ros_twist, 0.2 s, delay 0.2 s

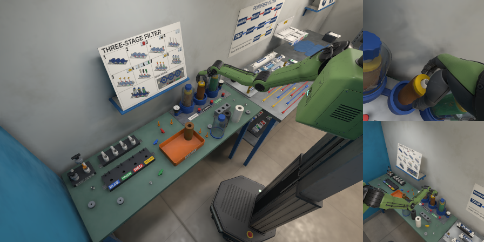R 647 -372 166, -1 0 -100, 86 -51 -1, 71, tips 15 4 125, 24 90 125, 6 89 125, -10 40 66. Base. Camera 323 648 1010, 27 -58 -77, -89 -46 3

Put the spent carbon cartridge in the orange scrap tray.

twist: {linear: {x: 0.000, y: 0.000, z: 0.000}, angular: {x: 0.00, y: 0.00, z: 0.00}}
gripper: {position: 0.070}
thumb: {thumb_x: 0.000, thumb_y: 0.006, thumb_z: 0.000}
index: {index_x: -0.002, index_y: -0.008, index_z: 0.001}
middle: {middle_x: 0.000, middle_y: -0.008, middle_z: 0.000}
ring: {ring_x: 0.000, ring_y: 0.000, ring_z: 0.000}
cmd_vel: {linear: {x: 0.000, y: 0.000}, angular: {z: 0.00}}
